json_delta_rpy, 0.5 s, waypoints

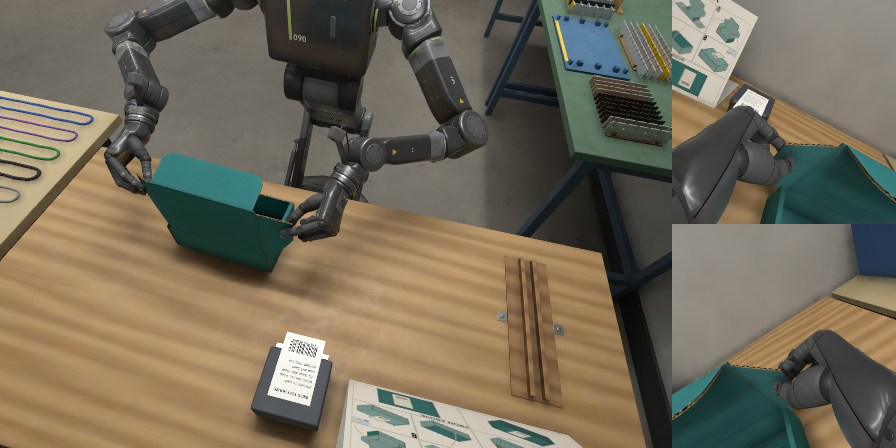R 592 -212 174, 54 72 -43, 80 -60 1, 0, tips 15 39 124, 20 52 125, 5 53 125, -13 54 123, -28 49 110. L 613 108 174, 44 -79 -43, -87 -49 0, 0, tips 14 -40 123, 17 -52 125, 6 -44 63, -10 -42 57, -22 -41 51. Base. Camera 974 277 762, -56 -11 -82, -26 96 5

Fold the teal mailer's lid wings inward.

{"right": {"position": {"x": -19.8, "y": 32.9, "z": 0.3}, "rotation": {"roll": 0.7, "pitch": 0.2, "yaw": -20.5}, "thumb": {"thumb_x": 2.3, "thumb_y": 19.2, "thumb_z": -7.5}, "index": {"index_x": -0.4, "index_y": -11.0, "index_z": -4.7}, "middle": {"middle_x": 0.2, "middle_y": -4.9, "middle_z": -2.3}, "ring": {"ring_x": 0.9, "ring_y": -5.1, "ring_z": -2.3}, "little": {"little_x": -0.1, "little_y": 0.5, "little_z": 0.0}}, "left": {"position": {"x": -24.6, "y": -31.7, "z": 0.1}, "rotation": {"roll": -0.3, "pitch": -0.4, "yaw": 20.8}, "thumb": {"thumb_x": 3.0, "thumb_y": -17.8, "thumb_z": -7.2}, "index": {"index_x": 4.0, "index_y": 21.3, "index_z": -10.1}, "middle": {"middle_x": 0.1, "middle_y": -1.2, "middle_z": -1.2}, "ring": {"ring_x": -0.6, "ring_y": -0.5, "ring_z": -0.4}, "little": {"little_x": 0.2, "little_y": -0.4, "little_z": -0.4}}, "base": {"forward": -0.1, "left": -0.1, "turn_left": 0.0}}
